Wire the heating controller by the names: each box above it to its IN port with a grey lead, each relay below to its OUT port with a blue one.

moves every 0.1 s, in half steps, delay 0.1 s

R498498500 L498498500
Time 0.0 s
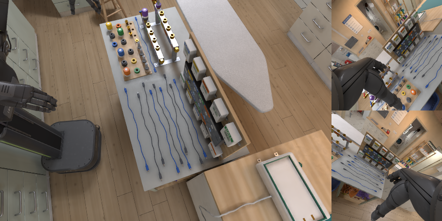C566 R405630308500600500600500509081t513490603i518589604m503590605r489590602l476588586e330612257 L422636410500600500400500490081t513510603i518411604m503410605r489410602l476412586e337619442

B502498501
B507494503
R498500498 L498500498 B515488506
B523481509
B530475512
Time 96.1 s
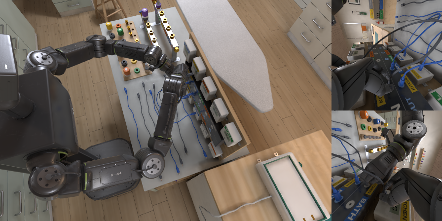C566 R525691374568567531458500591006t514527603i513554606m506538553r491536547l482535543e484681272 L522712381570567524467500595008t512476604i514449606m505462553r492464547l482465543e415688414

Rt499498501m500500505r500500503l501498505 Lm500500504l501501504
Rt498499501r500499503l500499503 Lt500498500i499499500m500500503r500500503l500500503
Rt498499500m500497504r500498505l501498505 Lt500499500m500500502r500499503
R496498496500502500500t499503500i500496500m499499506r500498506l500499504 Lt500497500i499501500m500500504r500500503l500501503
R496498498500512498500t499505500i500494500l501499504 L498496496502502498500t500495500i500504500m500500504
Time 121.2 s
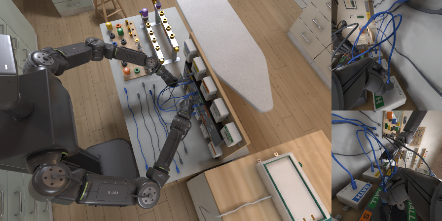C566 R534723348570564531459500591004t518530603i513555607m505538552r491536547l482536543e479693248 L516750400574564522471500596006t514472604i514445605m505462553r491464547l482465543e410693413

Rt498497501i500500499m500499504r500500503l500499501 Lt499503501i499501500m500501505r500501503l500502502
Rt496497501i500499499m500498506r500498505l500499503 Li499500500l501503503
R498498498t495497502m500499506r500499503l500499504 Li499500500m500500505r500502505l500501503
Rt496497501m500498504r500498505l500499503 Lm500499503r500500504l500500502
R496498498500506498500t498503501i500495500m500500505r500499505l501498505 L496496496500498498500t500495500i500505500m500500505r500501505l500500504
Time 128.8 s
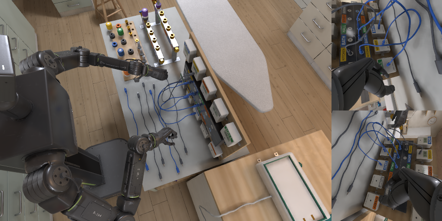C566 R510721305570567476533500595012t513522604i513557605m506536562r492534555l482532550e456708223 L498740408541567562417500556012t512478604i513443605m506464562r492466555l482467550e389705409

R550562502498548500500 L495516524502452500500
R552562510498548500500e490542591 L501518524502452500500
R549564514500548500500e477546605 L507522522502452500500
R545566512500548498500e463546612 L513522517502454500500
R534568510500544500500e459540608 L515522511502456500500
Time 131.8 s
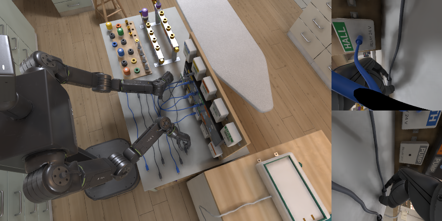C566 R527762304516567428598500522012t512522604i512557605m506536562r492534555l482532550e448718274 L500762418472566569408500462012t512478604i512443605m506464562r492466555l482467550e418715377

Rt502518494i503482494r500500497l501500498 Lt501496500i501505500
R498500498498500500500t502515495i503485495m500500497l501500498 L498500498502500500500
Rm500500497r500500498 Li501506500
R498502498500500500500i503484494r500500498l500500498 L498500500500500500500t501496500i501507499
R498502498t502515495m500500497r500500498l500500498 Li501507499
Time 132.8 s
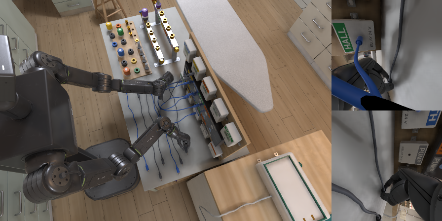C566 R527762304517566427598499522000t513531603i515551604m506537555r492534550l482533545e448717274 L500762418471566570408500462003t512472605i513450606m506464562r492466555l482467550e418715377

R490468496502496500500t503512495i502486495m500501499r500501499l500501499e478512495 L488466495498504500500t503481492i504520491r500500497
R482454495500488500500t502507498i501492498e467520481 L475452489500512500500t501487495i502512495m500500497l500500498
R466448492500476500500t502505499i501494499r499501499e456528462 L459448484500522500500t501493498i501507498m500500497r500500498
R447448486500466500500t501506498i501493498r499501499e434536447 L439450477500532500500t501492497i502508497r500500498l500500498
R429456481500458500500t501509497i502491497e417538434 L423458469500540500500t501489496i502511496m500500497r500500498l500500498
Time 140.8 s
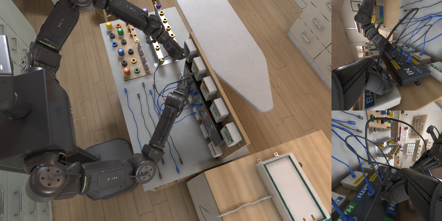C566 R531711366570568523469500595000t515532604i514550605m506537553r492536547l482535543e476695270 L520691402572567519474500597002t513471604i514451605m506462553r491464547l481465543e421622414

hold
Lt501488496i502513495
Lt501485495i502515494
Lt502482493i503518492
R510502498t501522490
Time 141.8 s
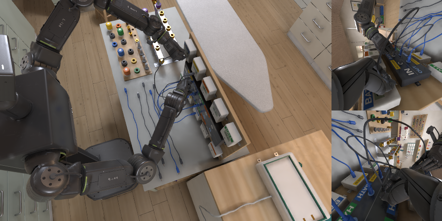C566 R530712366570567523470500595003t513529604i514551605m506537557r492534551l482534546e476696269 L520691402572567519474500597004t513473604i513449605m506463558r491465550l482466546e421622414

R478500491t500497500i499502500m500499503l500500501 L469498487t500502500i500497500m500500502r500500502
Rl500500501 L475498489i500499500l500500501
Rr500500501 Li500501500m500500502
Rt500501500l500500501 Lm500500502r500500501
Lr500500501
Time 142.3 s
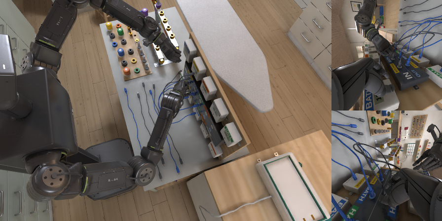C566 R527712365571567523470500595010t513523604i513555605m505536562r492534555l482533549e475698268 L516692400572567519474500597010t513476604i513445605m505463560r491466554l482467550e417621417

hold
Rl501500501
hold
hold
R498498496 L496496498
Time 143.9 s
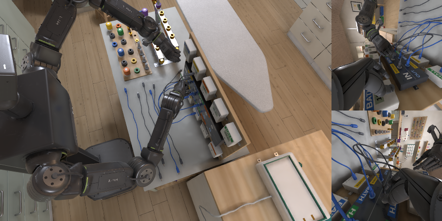C566 R527712365571566524468500595003t513528604i513552605m505536562r492534556l482533550e475698267 L515691400572567519474500597010t513476604i513445605m505463562r491466555l482467550e416621417

R498498496500500498500t500504500i501495500
R498498496500500500500t500504500i501495500
R500498496t500504500i500497500
R502496498t500504499i500496499
R506492500500500502500t500509497i501490497m500500498r500500498l500500499
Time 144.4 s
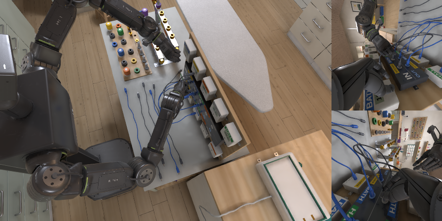C566 R527712365571566524468500595000t513532605i513548606m505536562r492534556l482533550e475698267 L515691400572567519474500597010t513476604i513445605m505463562r491466555l482467550e416621417

R510492502t501513495i503485495m500500497l500500498
R514492503t501513495r500500497
R518494503m500500497l500500498
R520496505i500486494m500500497r500500498l501500498
R522498505r500500498
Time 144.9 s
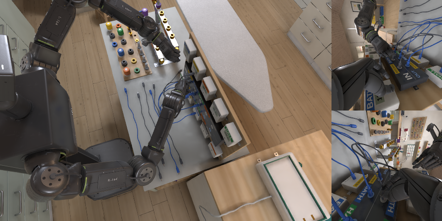C566 R528711365570567524468500595000t516534604i516548606m505537559r492534553l482533548e476696268 L515691400572567519474500597010t513476604i513445605m505463562r491466555l482467550e416621417

R522500503m500500497r500500498l500500498
R522502503
R522504503t496509497i501492497m500500498r500500498l500500498
hold
hold
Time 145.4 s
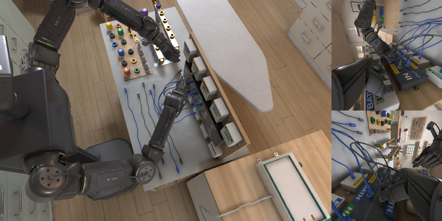C566 R529711366570567524467500595000t517531605i514545605m505537555r492534550l482533545e476695269 L515691400572567519474500597010t513476604i513445605m505463562r491466555l482467550e417621416

R516502499t496511497m500500501r500502500l500501500
hold
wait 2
R508502496l500500501
R500504494i501493498m500500501r500499501
R494504492
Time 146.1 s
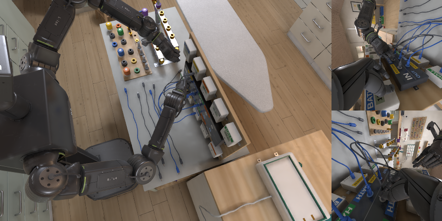C566 R529711366570567524468500595000t517531605i514545605m505537556r492535550l482534545e476695269 L515691400572567519474500597010t513476604i513445605m505463562r491466555l482467550e417621417

R492504490
R492502492t498512496i502490496
Rt498513496i502488496m500500499r499501499
Rt499514495i502487495l500500499
Rt500515494i503486494m500501498r500501498
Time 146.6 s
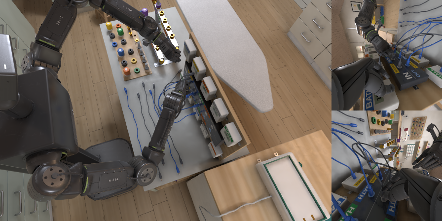C566 R529711365570567524468500595000t514532605i513547606m505537557r492535550l482534546e476697267 L515691400572567519474500597010t513476604i513445605m505463562r491466555l482467550e416621417

Rt500516494i503484494l500500498
Rt500517493i503483493m500500498r500501498
L486494497500496500500t500502500i500498500
L466488494500492500500
L433480489500484500500
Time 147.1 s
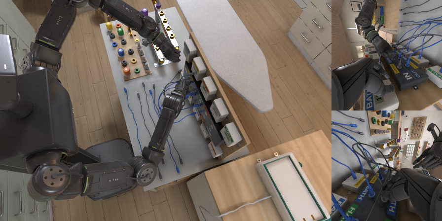C566 R528712365570567524468500595000t513533605i515547606m505537554r492536548l482534544e476697267 L515691400572567520473500596010t513477604i513445605m505463562r491466555l482467550e416621417

Rm500501499r500500499l500501499 L401472484500476500500
L387468481500474500500
L391470481500474502500
L417478482500480502500
L449488488
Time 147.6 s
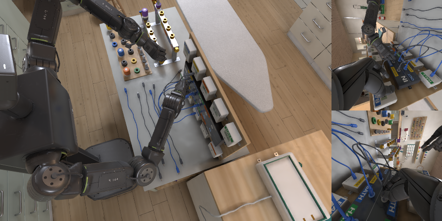C566 R528712365570567524468500595000t513533605i514547606m505538553r492536547l481535543e476697267 L496686398568567531458500591013t513478604i513444605m505463562r491466555l482467550e397618422

hold
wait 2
L498498496
hold
L496496506502498498500
L491492530504490496500
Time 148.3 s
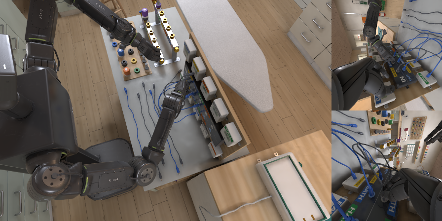C566 R528712365570567524468500595000t513533605i514547606m505538553r492536547l481535543e476697267 L491685397566567533455500589013t513478604i513444605m505463562r491466555l482467550e392617423

L485490567508480492500
L473488603509468488500
L458496632511458483500e411572530
L444510647511450483500e397602533
L434532643507446488500e397632529
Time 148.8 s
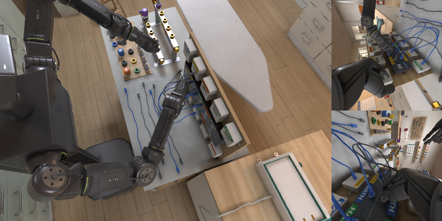C566 R528712365570567524468500595000t513533605i514547606m505538553r492536547l481535543e476697267 L488684412564561546442499582013t513478604i513444605m505463562r491466555l482467550e382622426

L433560623504448492500e413658518
R496498496 L442584585498452498500e434678507
L464604536494462502500e462692496
L489612484490472506500e495698482
L515610439488486511500e527696469
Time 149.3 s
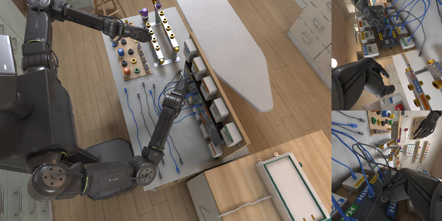C566 R528711365570567524468500595000t513533605i514547606m505538553r492536547l481535543e476697267 L476696436548557566418502557013t513478604i513444605m505463562r491466555l482467550e365653429

L540592402488498511500
L555568383490508510500
L559546379492512508500
L553528392494514506500e572586461
L538514416496512504500e557560469
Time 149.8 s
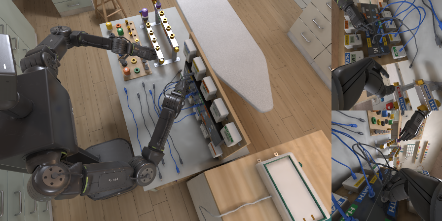C566 R528712365570567524468500595000t512533605i514547606m505538553r492536547l481535543e476697267 L483714420542565563416501555013t513478604i513444605m505463562r491466555l482467550e374686423

L522506447
hold
hold
hold
hold
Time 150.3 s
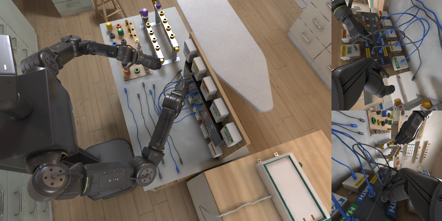C566 R528712365570567524468500595000t512533605i514547606m505538553r492536547l481535543e476697267 L489716409544567560419500559013t513478604i513444605m505463562r491466555l482467550e381694419

L506510506500502500500
L517526515
L533546529500504500500
L546564538502506498500
L558580545502508498500
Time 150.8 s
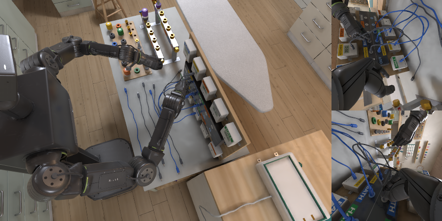C566 R528712365570567524468500595000t512533605i514547606m505538553r492536547l481535543e476697267 L491720411544567559420500560013t513478604i513444605m505463562r491466555l482467550e382694418

L564590549500508498500
L568592551500508500500
L568590547500506500500
L564580539502506498500
L555568528502506498500
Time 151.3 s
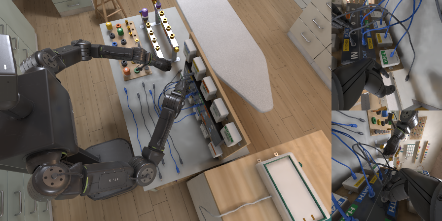C566 R528712365570567524468500595000t512533605i514547606m505538553r492536547l481535543e476697267 L505738421547567557423500564013t513478604i513444605m505463562r491466555l482467550e393697415

L545552518
L534538510
L520522505
hold
hold
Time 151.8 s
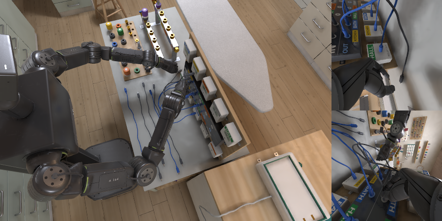C566 R528712365570567524468500595000t512533605i514547606m505538553r492536547l481535543e476697267 L514749426549567556425500566013t513478604i513444605m505463562r491466555l482467550e405697412

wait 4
L498498494
hold
hold
hold
L504518494500504500500
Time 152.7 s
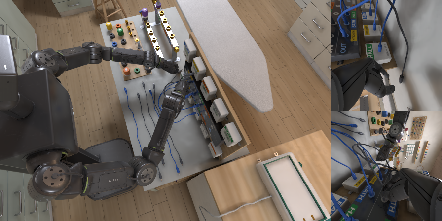C566 R528712365570567524468500595000t512533605i514547606m505538553r492536547l481535543e476697267 L515750426549567556425500566013t513478604i513444605m505463562r491466555l482467550e406697411

L510540492500508500500
L518552493500510502500
L520550501500508500500
L523538511
L521528515
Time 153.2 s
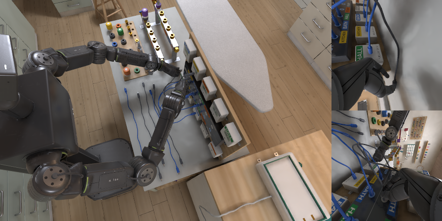C566 R528712365570567524468500595000t512533605i514547606m505538553r492536547l481535543e476697267 L518759425552567553429500570013t513478604i513444605m505463562r491466555l482467550e412695410

L519518513
L512514507
L506508504
hold
hold
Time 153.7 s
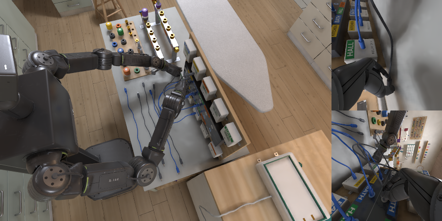C566 R528712365570567524468500595000t512533605i514547606m505538553r492536547l481535543e476697267 L522762428552567553429501570013t512478604i513444605m505463562r491466555l482467550e419698402

hold
Lt501499501
Li500499501
Rt502514495i502485494l500500501 L496498498502500500500t501495500i500503500
R496496496t501504498i500495497m500499504r500498502l501499503 Lt501494500
R490492494t501493499i499506499m500499507r500499504l501498505 Lt501493500i501505500
R481484489t501489500i498510500m500500506r500499505l501498506 Lt501494500
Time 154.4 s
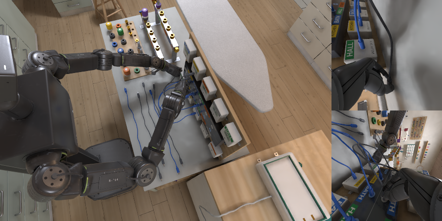C566 R528711365570567524468500595000t512532605i515547606m505537555r492535548l482534544e476697267 L522762428553566553429500570008t512475605i512445605m505463562r491466555l482467550e420699402

R471474481t501489500i498510500m500500502r500499504 Lt501494500i501505500
R459462474t500493500m500500502r500500502l500500503 L496500498502500500500t501494500i501507500
R442458461i500502500m500500502r500500502 Lt501494500i501507500
R427458441l500500501 L496500498500500502500t501495498i501507498
R426472417i500499500r500500502 L492496496t502487495i503514495m500501498r500500499l500500499
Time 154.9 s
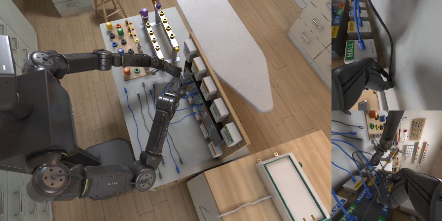C566 R520705360570567524468500595013t513522604i513557605m505537561r492534553l482533550e475698263 L522762428553566553429500570002t512469606i513447607m505463562r491466555l482467550e420699402

R437494395500504500500m500500501 L483490489t503480491i504521491m500500497r500500498l501500498
R453512388500512500500 L471482479t502479491i504523490
R467522395500522500500 L459476470t502479491i503523490m500500497r500500498l501500498e452470556
R478524409500530500500m500499501 L450472462498502500500t502481492i501521491m500500497r500500498l501500498e438484549
R484528413498538500500 L438458455498506500500t505480491i502522490r500500498e416502540
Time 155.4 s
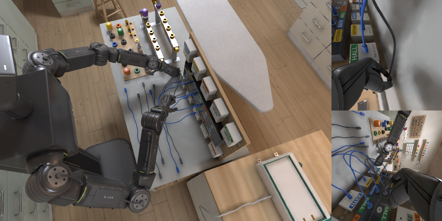C566 R511705342572567521473499596013t513521604i513557605m505537562r492534555l482533550e471704245 L519760426552567554429499570000t511468604i515449606m505463559r491466553l482467548e415696408

R486530409498544500500 L424440449498510500500t506479491i501523490m500500497r500500498l500500498
R488532402498548500500 L418416452500518500500t509480491r500500498l500500498
R489536398500550500500 L418396452500526498500t510478491i504521491m500500498r500500498
R493538398500552500500 L430382453500532500500m500500498r500499498l500500498
R497542398500552500500 L442376453498534500500
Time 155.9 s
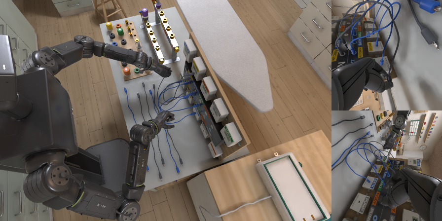C566 R508712321574567496505500600012t513521604i513556605m505536563r492534555l482533550e460710234 L503746416558567547437500577000t514469605i513449606m505463555r492466550l482467545e396693418

R500544400500552500500 L458368456498536502500t501478490m500499498r500499498l500499499
R502548400498552500500 L470364457498536502500
R506552402498552500500 L482358459500538502500
R510556405498552500500 L490358460500536500500
R518562409498552500500 L498356460498530500500t499478491r500499499l500499499
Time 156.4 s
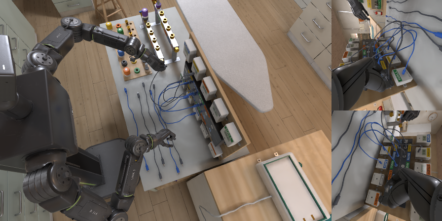C566 R508721300568567471540500592012t513521604i513556605m505536563r492534555l482533550e448714225 L497719408566567532457499590000t516468605i513449606m505462553r492465548l482466543e388675427

R522566415498552498500e444526504 L506358460498522500500
R527572423500552498500e431538527 L526368459
R527580429500552498500e422546551 L546386460
R523584439498550500500e421548572 L565420469
R520584451498546500500e426544583 L575456481t499478490i504522490
